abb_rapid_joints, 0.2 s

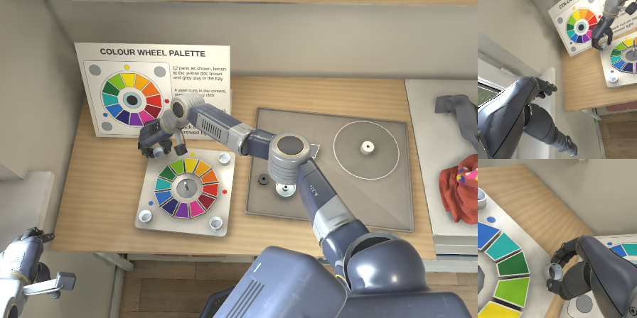R joints -10 75 -83 22 110 -55 -59, 622 104 799, 0 0 -100, 22 97 0, 26, tips 15 26 124, 24 67 125, 6 68 125, -10 43 56, -22 42 51. L joints -91 -66 145 128 83 -113 20, 317 354 1051, 0 0 -100, -100 0 0, 96, tips 15 12 123, 21 -106 124, 4 -106 125, -13 -107 122, -28 -104 102. Torso joints 527. Base. Camera 70 39 1847, 39 -13 -91, -33 -94 0
T_ROB_R: MoveAbsJ [-9.5,74.7,-83.3,21.7,109.7,-54.8,-58.7], vmax, fine, tool0;
T_ROB_R: g_MoveTo 26.1;
T_ROB_R: Set_thumb [14.9,26.3,124.3];
T_ROB_R: Set_index [23.9,67.1,125.0];
T_ROB_R: Set_middle [5.7,67.8,125.5];
T_ROB_R: Set_ring [-9.7,42.5,55.6];
T_ROB_R: Set_little [-22.2,42.0,50.5];
T_ROB_L: MoveAbsJ [-90.8,-66.3,144.8,127.8,83.3,-113.4,19.6], vmax, fine, tool0;
T_ROB_L: g_MoveTo 96.0;
T_ROB_L: Set_thumb [15.0,12.0,123.1];
T_ROB_L: Set_index [21.1,-105.7,124.2];
T_ROB_L: Set_middle [4.0,-106.2,125.3];
T_ROB_L: Set_ring [-12.6,-106.9,121.5];
T_ROB_L: Set_little [-28.2,-104.4,102.2];
Set_torso [526.7];
Set_base [0.0,0.0,0.0];

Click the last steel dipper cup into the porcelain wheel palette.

T_ROB_R: MoveAbsJ [-9.5,74.5,-83.1,21.6,109.7,-54.7,-59.0], vmax, fine, tool0;
T_ROB_R: g_MoveTo 12.5;
T_ROB_R: Set_thumb [13.9,26.3,124.3];
T_ROB_R: Set_index [23.9,66.1,125.0];
T_ROB_R: Set_middle [5.7,66.8,125.5];
T_ROB_R: Set_ring [-9.9,42.0,56.2];
T_ROB_R: Set_little [-21.9,42.1,50.4];
T_ROB_L: MoveAbsJ [-90.7,-66.2,144.8,127.9,83.3,-113.4,19.6], vmax, fine, tool0;
Set_base [-0.1,-0.1,0.0];
